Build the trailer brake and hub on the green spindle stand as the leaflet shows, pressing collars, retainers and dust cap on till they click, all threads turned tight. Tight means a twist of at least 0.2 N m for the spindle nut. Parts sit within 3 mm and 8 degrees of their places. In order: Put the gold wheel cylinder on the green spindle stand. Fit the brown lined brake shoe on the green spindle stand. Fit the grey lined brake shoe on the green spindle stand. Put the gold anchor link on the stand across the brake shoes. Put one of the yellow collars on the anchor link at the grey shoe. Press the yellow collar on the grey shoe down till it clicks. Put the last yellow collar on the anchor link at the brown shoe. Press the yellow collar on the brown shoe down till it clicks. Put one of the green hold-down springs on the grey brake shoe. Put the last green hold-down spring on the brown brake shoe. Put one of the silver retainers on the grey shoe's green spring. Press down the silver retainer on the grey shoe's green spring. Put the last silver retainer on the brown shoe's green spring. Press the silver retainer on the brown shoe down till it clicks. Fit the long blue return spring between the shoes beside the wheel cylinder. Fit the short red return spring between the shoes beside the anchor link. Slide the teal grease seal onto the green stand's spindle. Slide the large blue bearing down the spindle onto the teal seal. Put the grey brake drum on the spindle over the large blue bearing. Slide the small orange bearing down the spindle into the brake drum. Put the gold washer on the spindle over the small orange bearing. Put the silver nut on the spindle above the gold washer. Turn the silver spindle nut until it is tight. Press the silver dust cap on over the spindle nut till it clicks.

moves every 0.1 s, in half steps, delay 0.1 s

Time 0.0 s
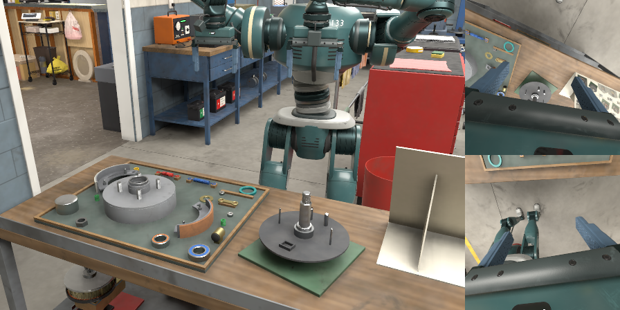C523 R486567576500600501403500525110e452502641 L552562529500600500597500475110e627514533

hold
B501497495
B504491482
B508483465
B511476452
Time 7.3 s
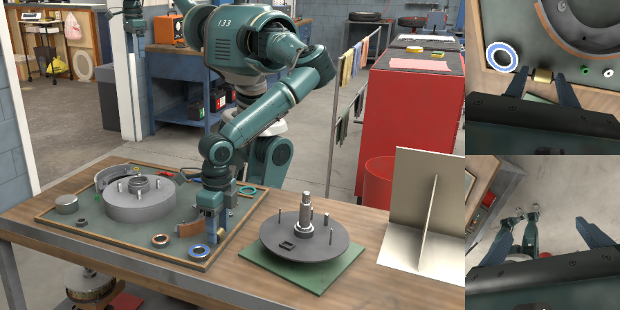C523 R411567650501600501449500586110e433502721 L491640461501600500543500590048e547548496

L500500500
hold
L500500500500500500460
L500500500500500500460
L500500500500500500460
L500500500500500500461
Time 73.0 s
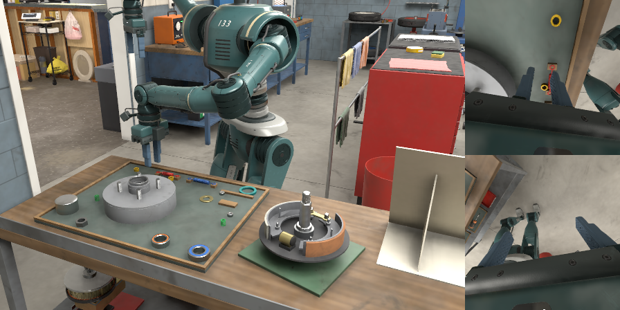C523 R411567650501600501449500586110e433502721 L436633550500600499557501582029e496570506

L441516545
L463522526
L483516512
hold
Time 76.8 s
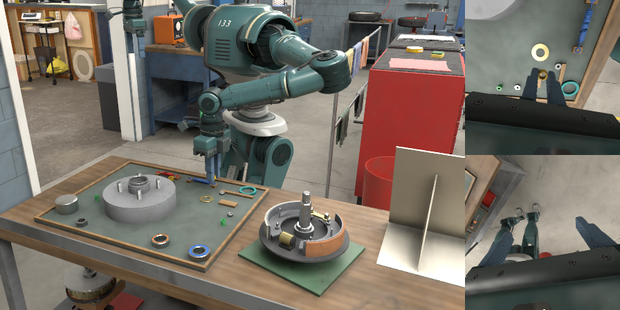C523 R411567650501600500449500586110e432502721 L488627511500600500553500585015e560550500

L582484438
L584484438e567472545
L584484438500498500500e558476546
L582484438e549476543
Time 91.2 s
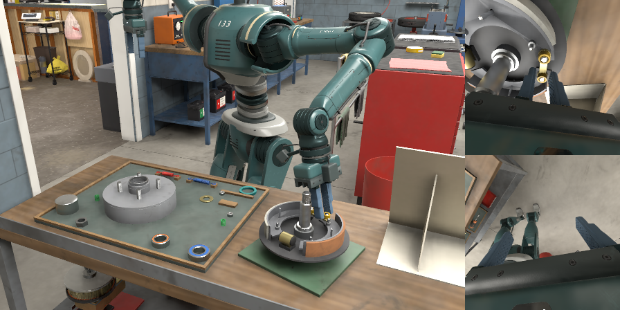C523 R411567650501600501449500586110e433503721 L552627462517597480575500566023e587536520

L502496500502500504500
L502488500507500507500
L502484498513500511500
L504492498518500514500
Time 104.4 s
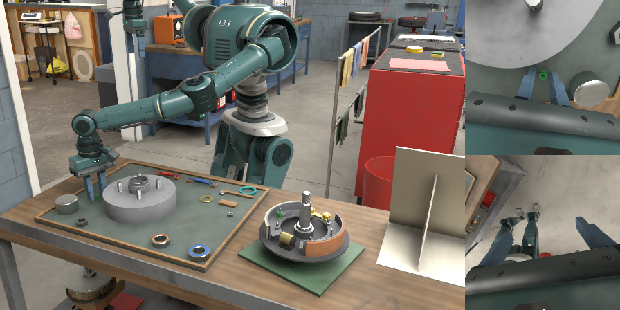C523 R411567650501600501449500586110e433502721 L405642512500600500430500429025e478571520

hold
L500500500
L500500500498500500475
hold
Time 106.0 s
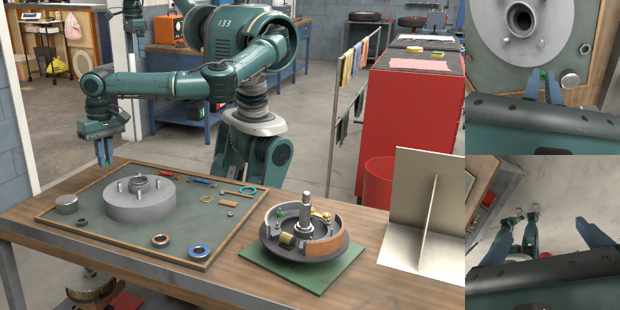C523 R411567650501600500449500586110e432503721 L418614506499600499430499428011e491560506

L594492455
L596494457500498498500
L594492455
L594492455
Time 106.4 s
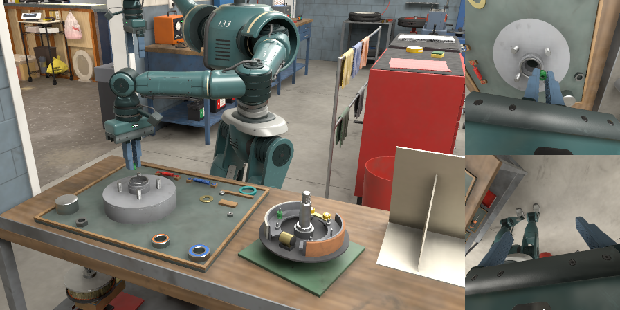C523 R411567650501600500449500586110e433503721 L439612496500600499431499427011e512557497

L594492455
L594492455
L594492455
L594492455502498500500
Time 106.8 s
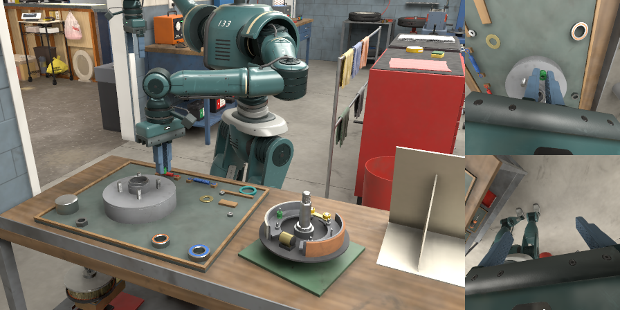C523 R411567650501600500449500586110e433503721 L460610486500600499431499427011e532555494

L594492455
L594492455500498500500
L594490455
L594490455
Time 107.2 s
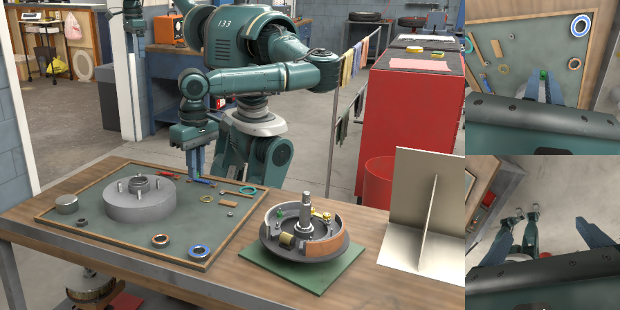C523 R411567650501600500449500586110e433503721 L480608476499600500432499426011e551551497

L594492455500498498500
L594492455
L594492455
L596492455
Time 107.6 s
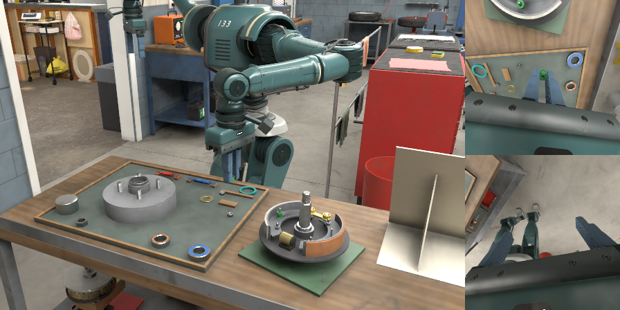C523 R411567650501600500449500586110e433503721 L501606466500600500433500426011e565546502

L594490457500498500500
L594492457
L594492455
L594492455e526494519
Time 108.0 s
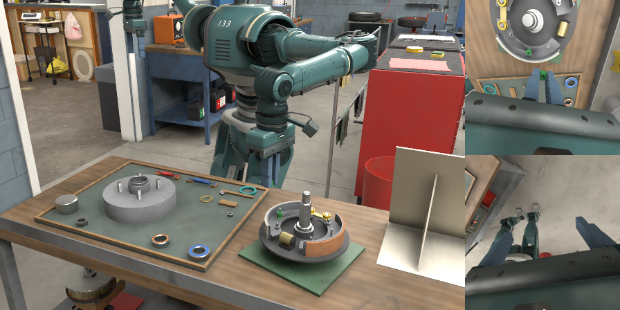C523 R411567650501600500449500586110e433503721 L522604456500600500434500425011e575542508

L594492455e522500518
L592500455500498498500
L590514458
L569544468
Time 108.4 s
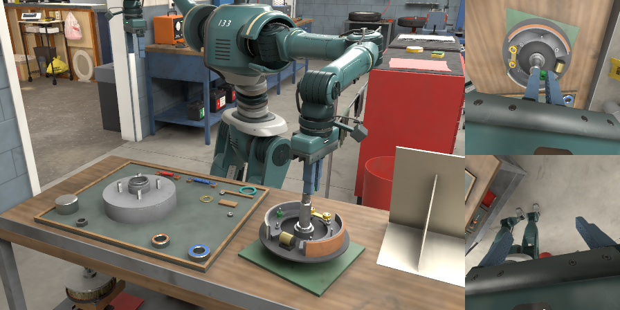C523 R411567650501600500449500586110e432502721 L542604446500600500434500425011e579541511

L546568477
L523568487498500500500
L508552497
L500528500
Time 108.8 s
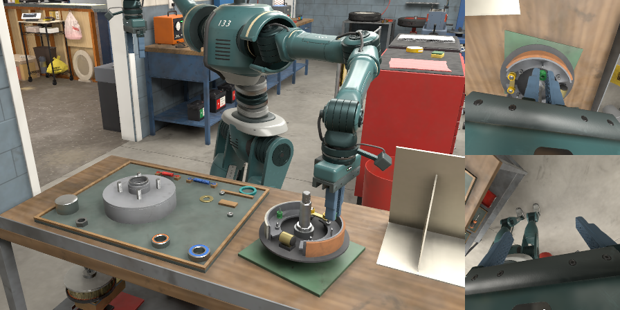C523 R411567650501600501449500586110e432502721 L551617442500600500434500425011e578542510

L498508500
hold
hold
L500506500
L500516500500498500500
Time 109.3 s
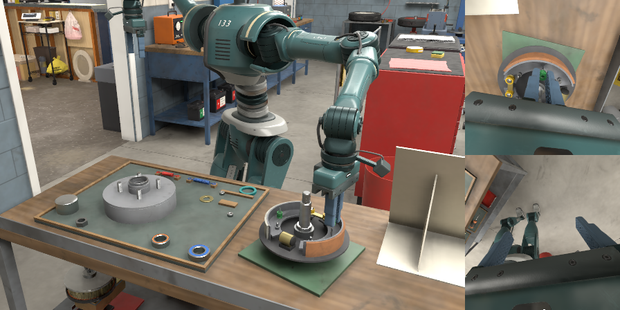C523 R411567650501600501449500586110e432502721 L551619442500600500434500425011e577542509

L500520500
L500518500
L500518500
L500520500
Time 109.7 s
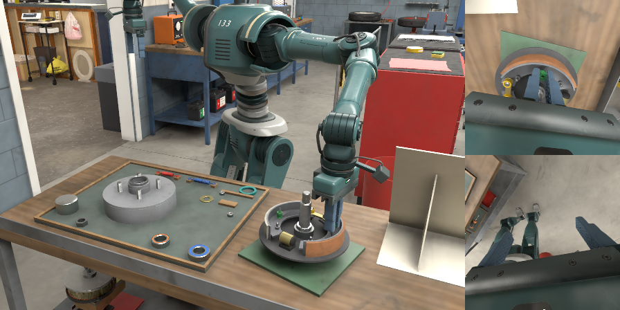C523 R411567650501600501449500586110e432502721 L551623442500600500435500424011e576543509

L500520500
L500518500
L500512500
L500504500
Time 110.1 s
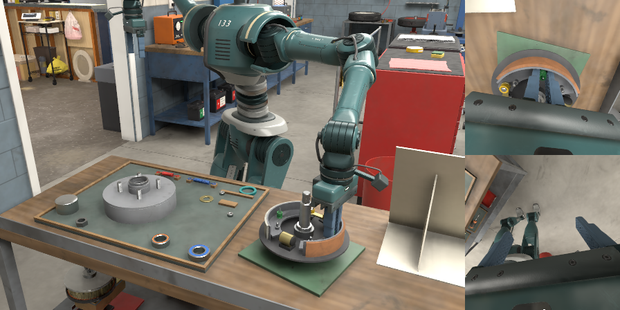C523 R411567650501600501449500586110e432502721 L551627442500600500435500424011e575544508

hold
hold
L500500500500500500510
L500500500500500500508
hold
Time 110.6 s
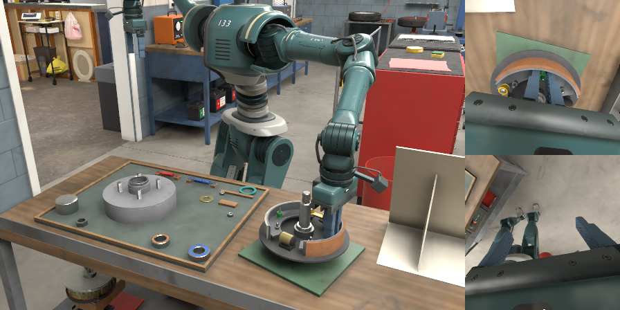C523 R411567650501600501449500586110e432502721 L551628442500600500435500424015e574544508

hold
L500486500
L500458500
L500430500
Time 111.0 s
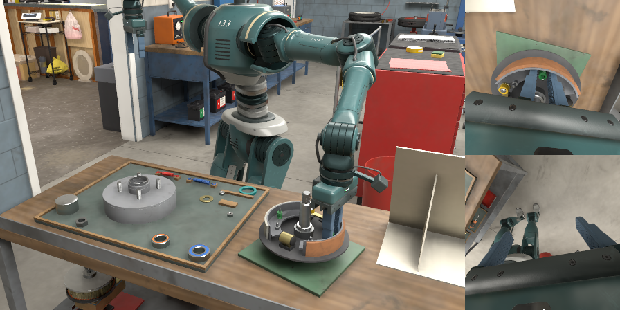C523 R411567650501600501449500586110e432502721 L551627442500600500435500424019e575543508

L500412500
L496404504e520496514
L489404511502500500500
L471428525502496500508
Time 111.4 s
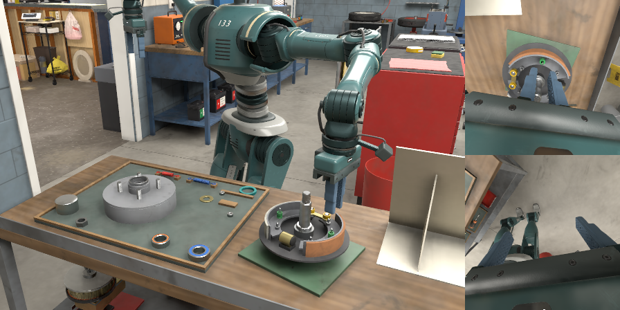C523 R411568650501600501449500586110e432502721 L551609442500600500435500424019e579541511

L447472546500492500500
L432510560500488500500
L431534562502488500500
L432546560502490502500
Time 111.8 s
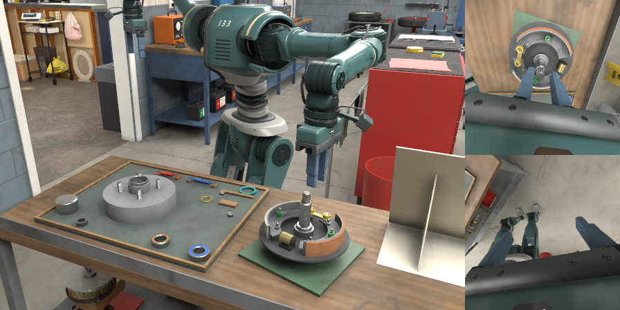C523 R411567650501600501449500586110e433502721 L541600451500600500439500421027e582539514

L432548560500490502500
L430548560500490502500e493508493
L430548560500490500500e484510486
L432546560500490500500e478512480
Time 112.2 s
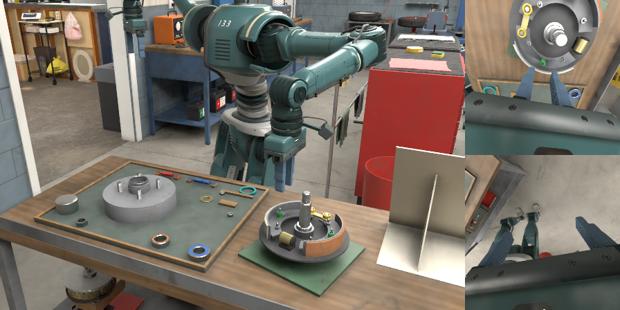C523 R411567650501600501449500586110e433503721 L526611465500600500446500416027e581540513

L434546560500490500500
L432546560500490502500
L432548560500490502500
L436550558500490500500
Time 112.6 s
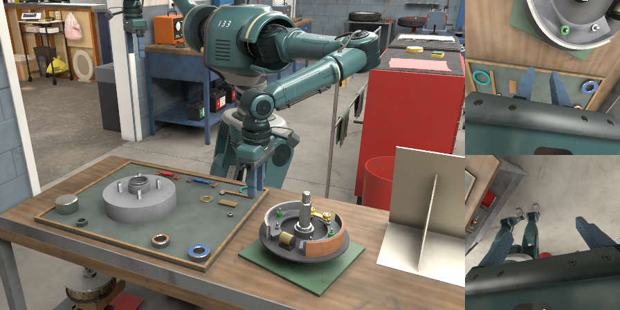C523 R411567650501600501449500586110e433503721 L511621478500600500452500412027e576542509

L440550553500490500500
L454550541500492500500
L476550523
L493536507
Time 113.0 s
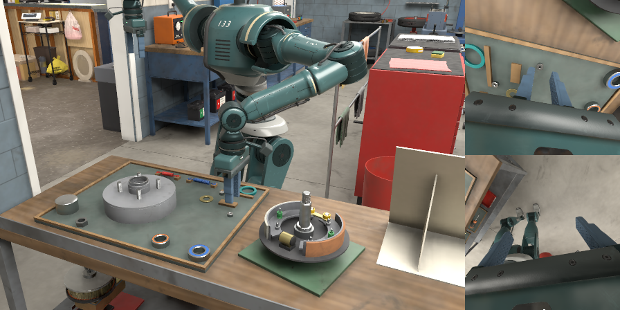C523 R411567650501600501449500586110e433503721 L498632490500600500459500409027e567548503

L498516500
hold
hold
hold
hold
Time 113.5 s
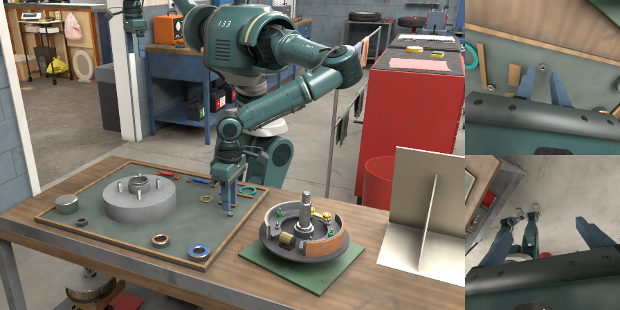C523 R411567650501600501449500586110e433503721 L497637491500600500459500409027e564549502

hold
L502498500
hold
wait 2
L500506498500514500500
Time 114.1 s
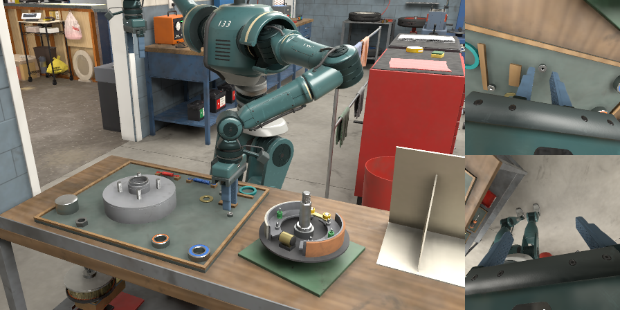C523 R411567650501600501449500586110e433503721 L497637491500600500459500409027e565549502

L500510498500530500500
L500512500502534500500
L500512502502534500500
L500516502500530500500
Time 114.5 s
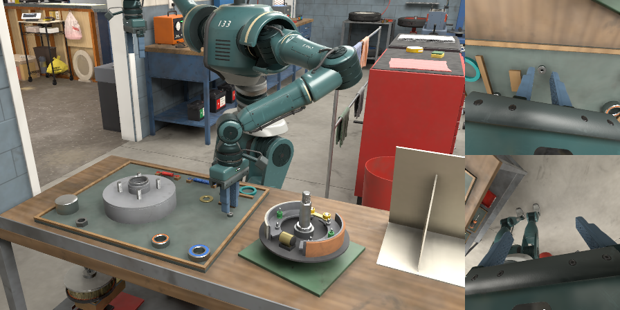C523 R411567650501600501449500586110e433503721 L497639490500600500441500419027e564550502

L500520500500524500500
L500522500500514500500
L502522500
L500516500
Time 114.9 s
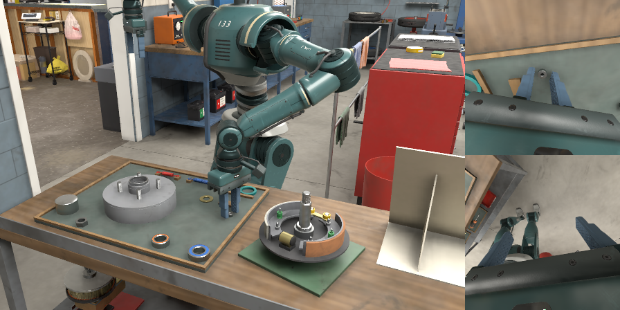C523 R411567650501600501449500586110e433503721 L497643491500600500430500429027e563551501

hold
hold
hold
L500504500500500500472
hold
